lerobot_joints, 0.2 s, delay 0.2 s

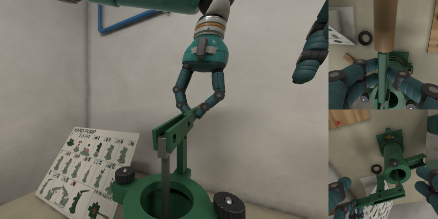R joints 110 63 -61 121 -64 80 97, 335 -45 403, 6 32 -95, -98 18 0, 89, tips 0 -54 146, 12 53 146, -12 53 147. L joints 126 45 -95 91 -64 91 -26, 449 87 354, 1 19 -98, -4 -98 -19, 5, tips 0 11 145, 12 -11 146, -12 -11 146. Torso joints 479. Base. Head 25 0. Camera 190 38 356, 91 42 0, 42 -91 0
{"right_j1.pos": 109.6, "right_j2.pos": 62.9, "right_j3.pos": -61.2, "right_j4.pos": 121.0, "right_j5.pos": -63.6, "right_j6.pos": 80.3, "right_j7.pos": 97.2, "right_grip.pos": 71, "right_thumb_x.pos": 0.0, "right_thumb_y.pos": -53.7, "right_thumb_z.pos": 145.7, "right_index_x.pos": 11.5, "right_index_y.pos": 52.7, "right_index_z.pos": 146.5, "right_middle_x.pos": -11.5, "right_middle_y.pos": 52.5, "right_middle_z.pos": 146.8, "left_j1.pos": 125.7, "left_j2.pos": 45.4, "left_j3.pos": -95.2, "left_j4.pos": 91.3, "left_j5.pos": -64.4, "left_j6.pos": 91.4, "left_j7.pos": -25.7, "left_grip.pos": 4, "left_thumb_x.pos": 0.0, "left_thumb_y.pos": 11.2, "left_thumb_z.pos": 144.7, "left_index_x.pos": 11.5, "left_index_y.pos": -11.1, "left_index_z.pos": 146.0, "left_middle_x.pos": -11.5, "left_middle_y.pos": -11.1, "left_middle_z.pos": 146.3, "t1.pos": 479.1, "forward.pos": 0.0, "left.pos": 0.0, "turn_left.pos": 0.0, "pan.pos": 24.9, "tilt.pos": 0.0}

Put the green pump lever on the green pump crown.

{"right_j1.pos": 109.6, "right_j2.pos": 62.9, "right_j3.pos": -61.2, "right_j4.pos": 121.0, "right_j5.pos": -63.7, "right_j6.pos": 80.3, "right_j7.pos": 97.2, "right_grip.pos": 71, "right_thumb_x.pos": 0.0, "right_thumb_y.pos": -54.3, "right_thumb_z.pos": 145.6, "right_index_x.pos": 11.5, "right_index_y.pos": 52.7, "right_index_z.pos": 147.1, "right_middle_x.pos": -11.5, "right_middle_y.pos": 52.9, "right_middle_z.pos": 146.7, "left_j1.pos": 123.4, "left_j2.pos": 43.4, "left_j3.pos": -95.5, "left_j4.pos": 87.6, "left_j5.pos": -62.3, "left_j6.pos": 93.3, "left_j7.pos": -27.6, "left_grip.pos": 0, "left_thumb_x.pos": 0.0, "left_thumb_y.pos": -16.8, "left_thumb_z.pos": 127.0, "left_index_x.pos": 11.5, "left_index_y.pos": 13.7, "left_index_z.pos": 132.3, "left_middle_x.pos": -11.5, "left_middle_y.pos": 13.0, "left_middle_z.pos": 134.3, "t1.pos": 479.3, "forward.pos": 0.0, "left.pos": 0.0, "turn_left.pos": 0.0, "pan.pos": 24.8, "tilt.pos": 0.1}
